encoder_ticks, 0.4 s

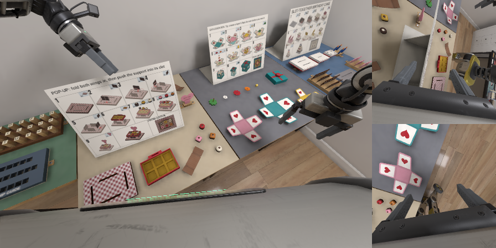R joints 112 100 -122 123 -99 84 -121, 290 -420 973, 0 0 -100, -57 -82 0, 110. L joints 110 36 -127 62 -27 87 126, 501 208 1089, -30 -54 -79, -83 -27 50, 84. Torso joints 484. Base. Head -5 58. Camera 109 -6 1343, 53 -5 -85, -9 -100 0
3326,3189,664,3445,925,3004,672,110,3295,2462,606,2751,1744,3036,3484,84,484,0,0,2048,1991,2707

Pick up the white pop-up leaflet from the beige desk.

3326,3189,664,3445,924,3003,672,110,3223,2473,643,2757,1701,2993,3473,84,484,0,0,2048,1991,2707
